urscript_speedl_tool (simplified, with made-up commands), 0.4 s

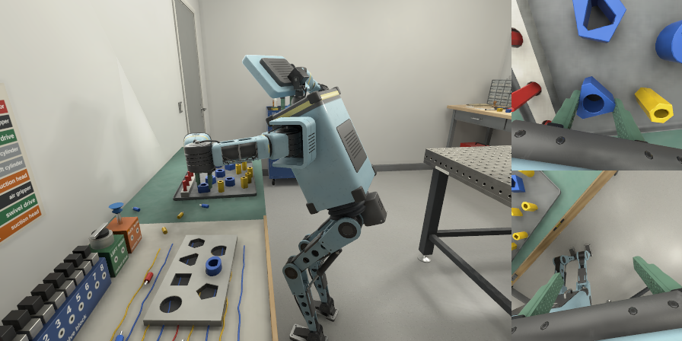R 176 197 1631, 0 100 0, 49 0 87, 110. L -263 493 1221, -1 100 0, 95 1 -31, 50. Base. Camera 528, -1 33 94, 100 4 0

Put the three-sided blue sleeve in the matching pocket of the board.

right: speedl(in_tool([0.000, 0.000, 0.000, 0.00, 0.00, 0.00]), a=5)
right: rq_move(0)
left: speedl(in_tool([-0.048, 0.020, -0.097, 0.00, 0.00, -0.13]), a=5)
left: rq_move(159)
set_base([0.000, 0.000, 0.000])
